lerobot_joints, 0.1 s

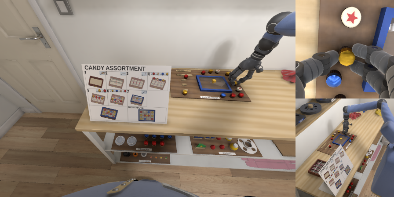R joints 118 52 -131 84 -72 22 23, 817 -536 38, -1 8 -100, -11 99 8, 19, tips 0 -21 176, 15 21 178, -15 20 178. Torso joints 521. Base. Camera 134 2 555, 66 8 -74, 11 -99 -1
{"j1.pos": 118.0, "j2.pos": 52.1, "j3.pos": -130.6, "j4.pos": 84.4, "j5.pos": -72.1, "j6.pos": 22.1, "j7.pos": 23.2, "grip.pos": 12, "thumb_x.pos": 0.0, "thumb_y.pos": -20.9, "thumb_z.pos": 176.3, "index_x.pos": 15.2, "index_y.pos": 20.9, "index_z.pos": 178.2, "middle_x.pos": -15.2, "middle_y.pos": 19.8, "middle_z.pos": 177.8, "t1.pos": 520.9, "forward.pos": 0.0, "left.pos": 0.0, "turn_left.pos": 0.0}

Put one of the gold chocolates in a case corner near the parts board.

{"j1.pos": 118.9, "j2.pos": 52.0, "j3.pos": -130.9, "j4.pos": 84.5, "j5.pos": -72.6, "j6.pos": 22.6, "j7.pos": 23.1, "grip.pos": 2, "thumb_x.pos": 0.0, "thumb_y.pos": -14.3, "thumb_z.pos": 174.2, "index_x.pos": 15.2, "index_y.pos": 15.4, "index_z.pos": 176.3, "middle_x.pos": -15.2, "middle_y.pos": 16.0, "middle_z.pos": 176.9, "t1.pos": 520.2, "forward.pos": 0.0, "left.pos": 0.0, "turn_left.pos": 0.0}
